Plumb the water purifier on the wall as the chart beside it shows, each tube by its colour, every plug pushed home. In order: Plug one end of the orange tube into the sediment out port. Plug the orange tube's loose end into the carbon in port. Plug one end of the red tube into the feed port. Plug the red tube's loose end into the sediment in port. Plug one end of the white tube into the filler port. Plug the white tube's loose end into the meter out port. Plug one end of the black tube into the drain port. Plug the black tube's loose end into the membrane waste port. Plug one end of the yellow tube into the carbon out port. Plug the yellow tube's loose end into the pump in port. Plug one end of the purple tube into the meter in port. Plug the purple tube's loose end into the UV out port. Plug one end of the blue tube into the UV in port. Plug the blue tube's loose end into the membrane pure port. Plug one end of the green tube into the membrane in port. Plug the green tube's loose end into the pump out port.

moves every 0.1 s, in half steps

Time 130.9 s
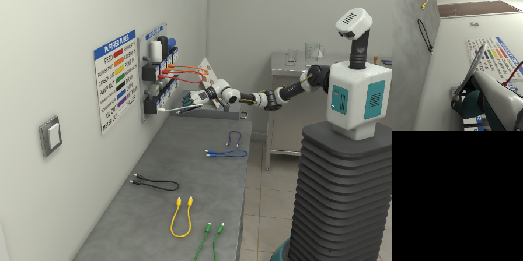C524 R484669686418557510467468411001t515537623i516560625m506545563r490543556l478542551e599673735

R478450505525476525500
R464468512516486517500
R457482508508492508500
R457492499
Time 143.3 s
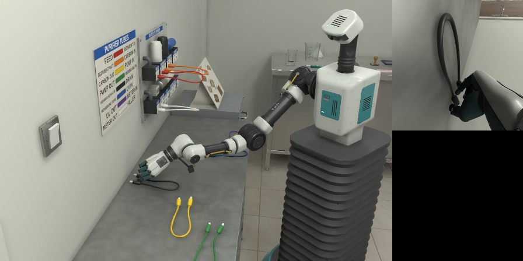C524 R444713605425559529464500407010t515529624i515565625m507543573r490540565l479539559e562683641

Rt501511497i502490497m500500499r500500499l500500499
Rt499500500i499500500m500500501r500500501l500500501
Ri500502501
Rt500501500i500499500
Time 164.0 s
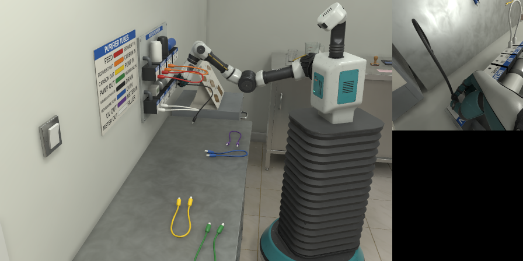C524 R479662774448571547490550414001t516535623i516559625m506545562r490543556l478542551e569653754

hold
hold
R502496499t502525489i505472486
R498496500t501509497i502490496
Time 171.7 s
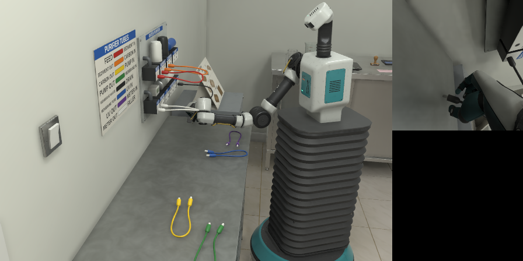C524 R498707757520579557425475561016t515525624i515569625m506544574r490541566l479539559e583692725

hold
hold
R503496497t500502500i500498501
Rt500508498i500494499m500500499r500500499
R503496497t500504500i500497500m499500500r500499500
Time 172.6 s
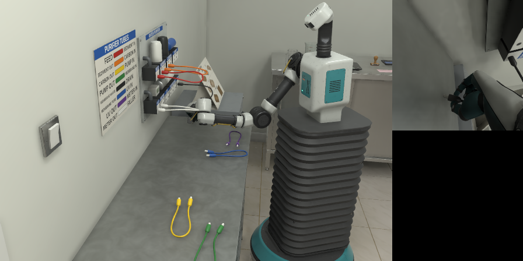C524 R498708757520579557425475561003t516534623i517560624m506544572r490540564l479539558e584693725

Rt502520493i502480492m500500497r500500497l501500497
Rt504531485i505470484
Rt504531484i505470484m500500497r500500497l501501498
Rt504534483i506467482m500500497r500500497l500501498
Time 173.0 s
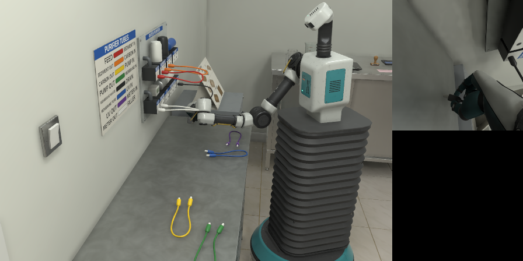C524 R498708757520579557425475561001t516536623i517560624m506544569r490540561l479539555e584693725

Rm500500497l500500498
Rt505533483m500500497r500501497l500500498
Rm500500497l500501498
hold
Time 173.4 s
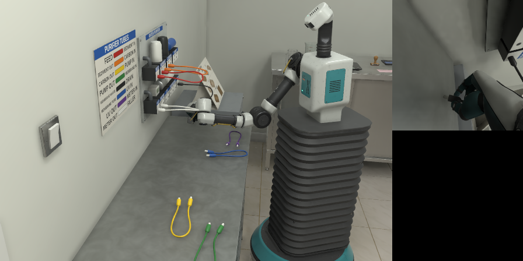C524 R498708757520579557425475561001t514535623i517559624m506544565r490541558l479540553e584693725

Rt506534482m500501498r500501499l500501499
hold
hold
R497472495t507534482m500500499r499501499l500501499
R494446490501500502500
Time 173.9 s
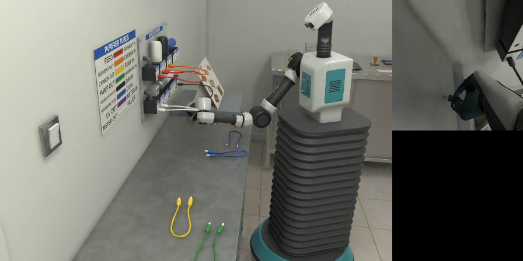C524 R497705757520579558425475561001t515535623i517559624m506545563r490542556l478542551e583692725

R494428490502508517500t506532485i505471485r500501499
R500430494504516532500t505524490i503477490m500501499r500501499l500500499
R501434496505522545500t504517494i502485494r500501498
R505438497506524549500t504514495i500486495r500501499
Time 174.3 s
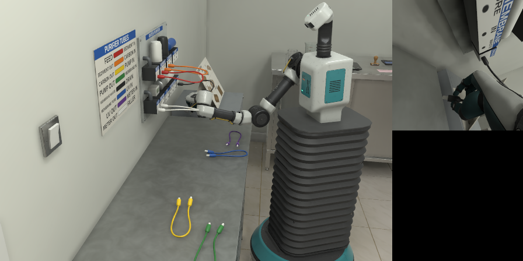C524 R496691756507581558440457568003t515535623i518559624m506546562r490543555l478542550e581690723

R507440498508524551500t504517494i499484494
R509442496510522552500t505518493i502485494m500499500r500500501
R509442496509520554500t504521492i504481492m500499501l501500501
R509440496507520553500
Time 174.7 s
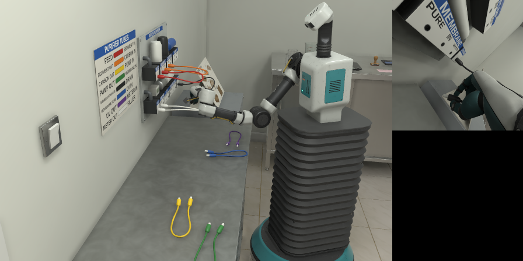C524 R496680755486577562472437572002t517535623i518560625m507545562r490543556l478542551e582691721

R508438494507518553500t502522491i502479491
R506438493509516554500t503522492
R498440493509514554500
R486446497509510548500
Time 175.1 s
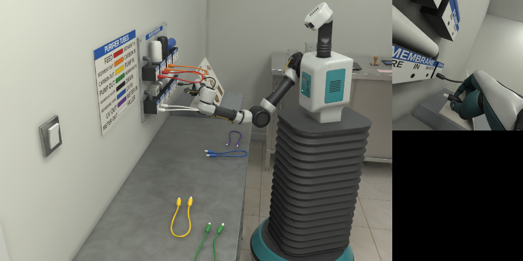C524 R495667754466565568506429570002t517535624i516560624m507545563r490543556l478542551e581690720

R465460501506508534500
R447476507503504519500
R446488509502502509500
R459494508t503526488i505476489
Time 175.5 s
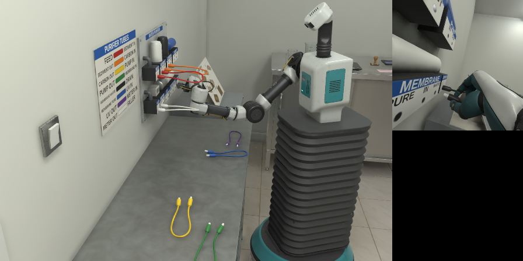C524 R485663756460558571518429568002t517535624i516559624m507545563r490543556l478542551e573683721

R478494505t502528487i505474488
hold
R502496499t502527488
hold
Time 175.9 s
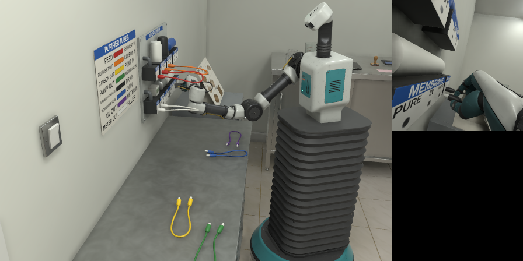C524 R483663756460558571517429568002t517536624i516560625m507545563r490543556l478542551e571681721

hold
R499498496
R496500493
R495498495
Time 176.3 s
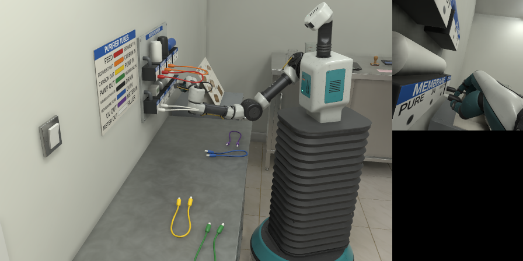C524 R482663756460558571517429568002t516536624i516560625m507545563r490543556l478542551e571681721

R497498497
R496496501
R494496500
R494494500
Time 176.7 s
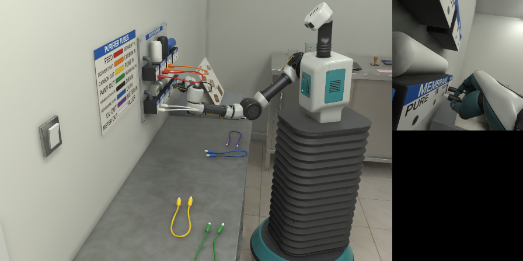C524 R480664756460558571517429568002t516536624i516560625m507545563r490543556l478542551e570679721

R494496500
R496496501499498496500
R498494500500498494500
R500492500498496493500
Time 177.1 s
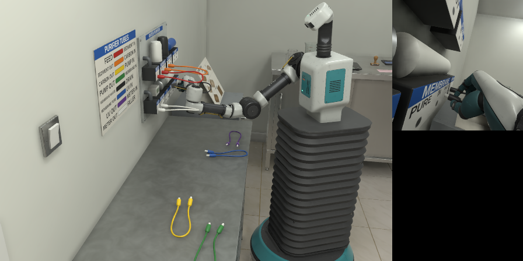C524 R479663756461560570515429569001t516536624i516560625m507545563r490543556l478542551e569678721

R498494500498496491500t503528486i506472486
R498494500498496491500
R498494500500496494500t503530486i506470485
R498496500t503533483i507467482
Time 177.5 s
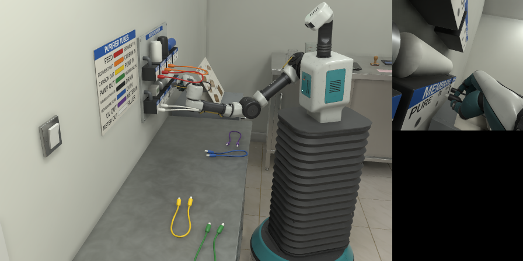C524 R479663757462563568509429570001t516536623i516560624m507545563r490543556l478542551e569678721

R496498499t504534482i508465481
R496498499500500500500i507465481
hold
hold
hold
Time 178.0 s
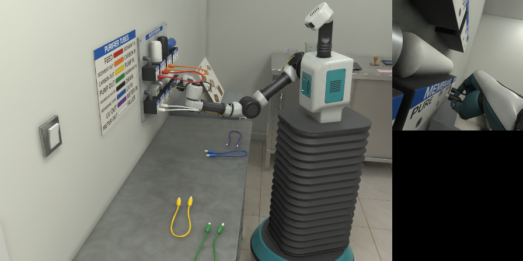C524 R479663757462563568509429570001t516536623i516560625m507545563r490543556l478542551e568678721

R496498499
hold
R494498500
hold
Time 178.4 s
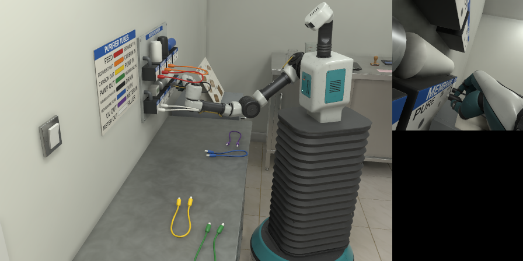C524 R478663757462563568509429570001t516537623i516560625m507545563r490543556l478542551e568677721

R496498499
R496498499
R496498499
hold
R500500498
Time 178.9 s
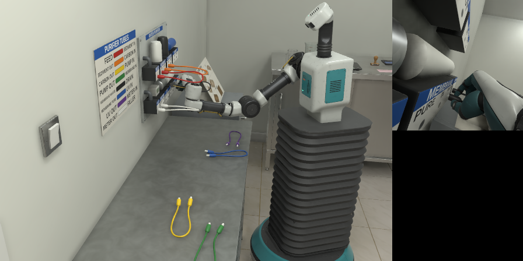C524 R478663757462563568509429570001t516537623i516560625m507545563r490543556l478542551e567677721

R502498499
hold
hold
R499498498t502526488i505472486
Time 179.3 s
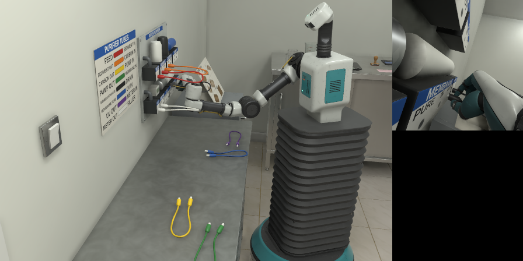C524 R478663757462563568509429570001t516537623i516560625m507545563r490543556l478542551e568677721

R497498495500500500500t501509497i502490497
Rt500499500i500501500
Rt500497500i499503500
Rt500495500i499504500
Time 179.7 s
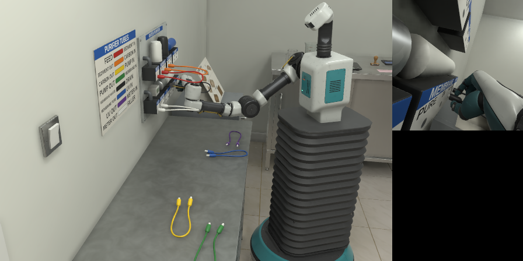C524 R477663756462563568509429570005t516534623i515564625m507545563r490543556l478542551e567676721

R507496498t500489501i500507500m500499505r500498503l500498504
R529488485t500491501i500508500m500499504r500499503l500499503
R552482472i500503500m500499507r500498506l501498505
R577482466498496493500i500499500m500500506r500499504l500500503
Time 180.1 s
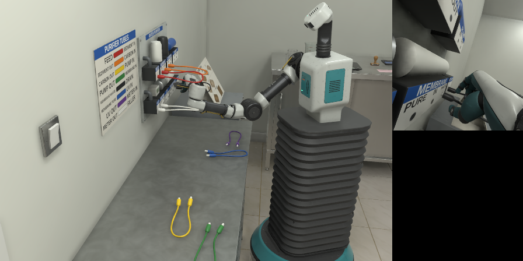C524 R484661753462563568508429570017t516525624i515571625m507543569r490541561l479540555e570680719

R590488471496494484500m500500506l500500503
R582492486494488474500m500500502r500500502l500500502
R564494502495482464500m500500502r500500502
R549494510496476458500r500500502l500500501
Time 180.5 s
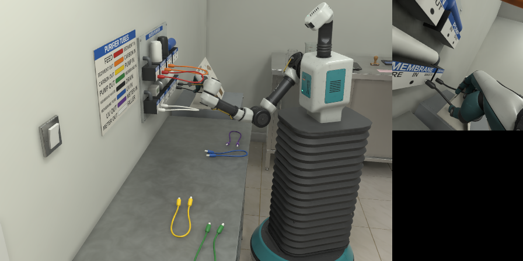C524 R499660751469573562486433573017t515524624i515569625m507543573r490541564l478540558e581688716

R540492512499472456500r500500502l500500501
R530492512503468457500
R521494516505462458500
R508496518508458459500l501499501
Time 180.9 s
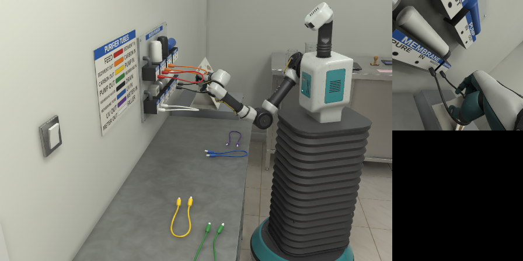C524 R505660754478580556449441563017t515524624i515569625m507543574r490541565l478540559e584691718

R495496519510454461500
R485496517513452464500
R478494515517450467500
R474492514518448469500
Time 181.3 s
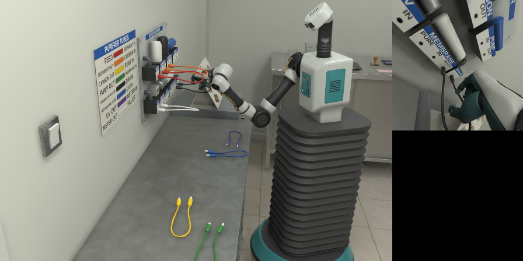C524 R501660758479579558418453534017t516524624i515569625m507543574r490541566l479539560e583692725

R470488511519448472500
R469486509523446475500
R467486506524446477500
R466484504526446480500
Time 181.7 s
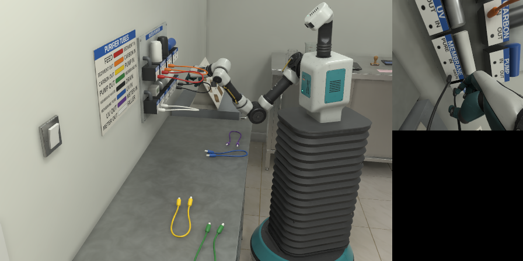C524 R493658760470574561406467493017t516524624i515569625m507543574r490541566l479539560e579690736

R467482502527446482500
R469480500527446484500
R471478501529446485500
R476478498530446487500
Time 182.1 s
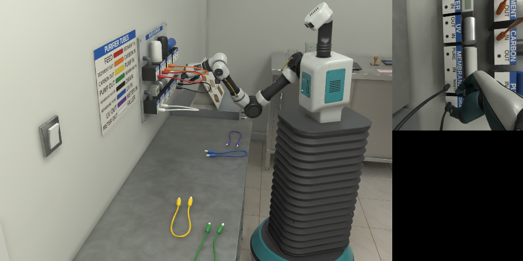C524 R485654761455565561413484453017t516524624i515569625m507543574r490541566l479539560e576686747

R479478495530446489500
R482474491529446493500
R484472490528446495500
R490470489530446495500
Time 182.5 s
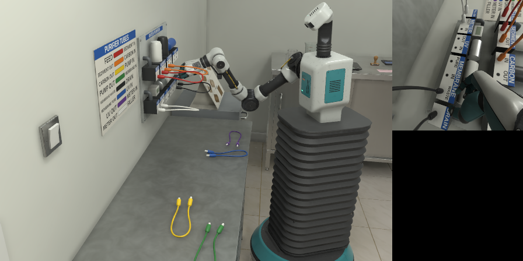C524 R481649759436556553438502422017t516524624i515569625m507543574r490541566l479539560e574681759

R495470486530446497500
R500470484529446501500
R502474482526448503500
R506488485524452504500
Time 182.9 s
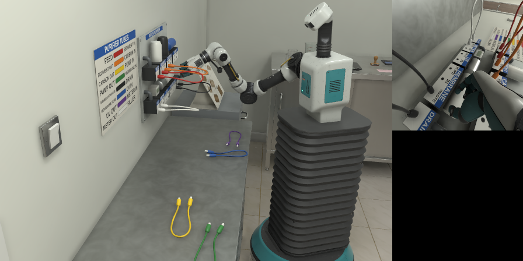C524 R480644755418546535471520407017t515524624i515569625m507543574r490541566l479539560e574675770

R507506489518462502500
R507528496510478502500
R506540501504492501500
R504530501500498500500
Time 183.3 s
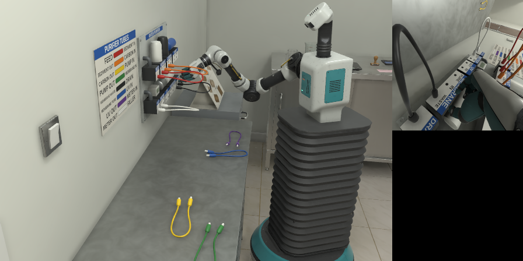C524 R480650754413542527483526405017t516524624i515569625m507543574r490541566l479539560e579674779

hold
hold
hold
hold
R499516506501500502500
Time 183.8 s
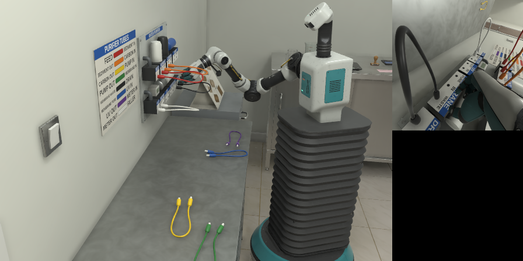C524 R480651754413542526484526405017t516524624i515569625m507543574r490541566l479539560e580674779

R497534512502500507500
R497546514
R499542512501500504500
R499534510
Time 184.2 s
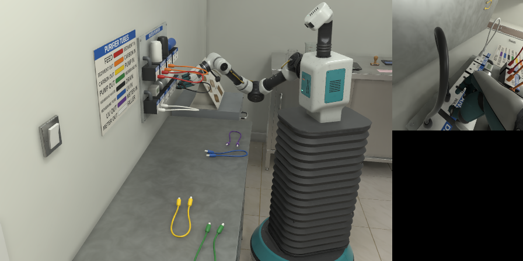C524 R479659757412539527483526405017t516524624i515569625m507543574r490541566l479539560e586677783

R500524506
R500512502
hold
hold
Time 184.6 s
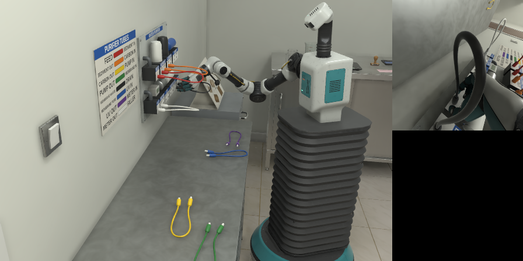C524 R479663758412539527483526405017t516524624i515569625m507543574r490541566l479539560e588678784

hold
Rt500509498i501492498m500500499l500500499
Rt500503500i500497500m500500501l501500500
Rt500512497i501489497m500500499r500500499l500500499
Rt499498501i499502501m500500501r500500501l500500501
